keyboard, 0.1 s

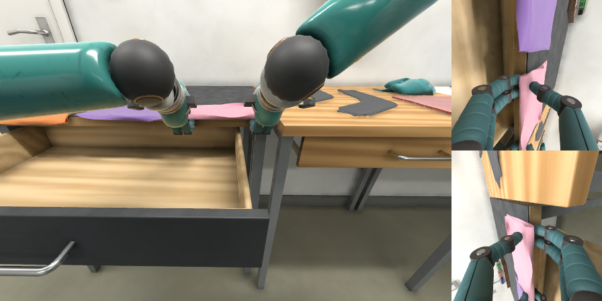R 79 137 437, -2 50 86, 1 86 -50, 15, tips 0 -16 144, 12 17 146, -12 17 146. L -98 139 439, 0 50 87, 0 -87 50, 10, tips 0 13 143, 12 -15 145, -12 -14 145. Base. Head 0 29. Camera 944, 0 48 88, 100 0 0

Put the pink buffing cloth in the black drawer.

R> r1 s1 x5 L> s1 x3 index 0 1 0
